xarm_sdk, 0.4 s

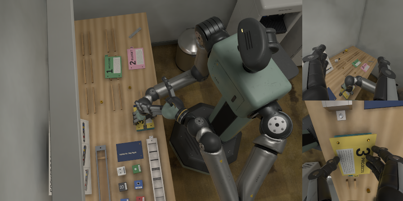R 436 -178 55, 1 1 -100, 94 -34 0, 67, tips 0 -43 145, 23 54 146, 0 42 147, -23 43 147. L 423 -107 622, 31 -92 -24, -94 -33 4, 126, tips 0 76 145, 23 -74 147, 0 -74 147, -23 -74 147. Base. Camera 626 278 1758, -15 -30 -94, -88 47 -1
right.set_servo_cartesian([435.5, -178.1, 55.5, 180.0, -0.7, 70.3])
right.set_gripper_position(449)
right.move_thumb(0.0, -42.5, 145.1)
right.move_index(23.0, 54.5, 146.4)
right.move_middle(0.0, 41.7, 146.6)
right.move_ring(-23.0, 42.6, 146.7)
left.set_servo_cartesian([423.0, -107.0, 622.3, 169.9, -75.9, -60.9])
left.set_gripper_position(850)
left.move_thumb(0.0, 75.7, 144.9)
left.move_index(23.0, -74.1, 146.5)
left.move_middle(0.0, -74.1, 146.5)
left.move_ring(-23.0, -74.1, 146.5)
base.move(0.0, 0.0, 0.0)

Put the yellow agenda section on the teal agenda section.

right.set_servo_cartesian([431.0, -176.0, 55.9, 179.9, -0.7, 70.4])
right.set_gripper_position(347)
right.move_thumb(0.0, -33.0, 144.1)
right.move_index(23.0, 42.5, 146.8)
right.move_middle(0.0, 41.4, 146.6)
right.move_ring(-23.0, 42.2, 146.7)
left.set_servo_cartesian([423.2, -107.0, 622.3, 169.8, -75.8, -60.8])
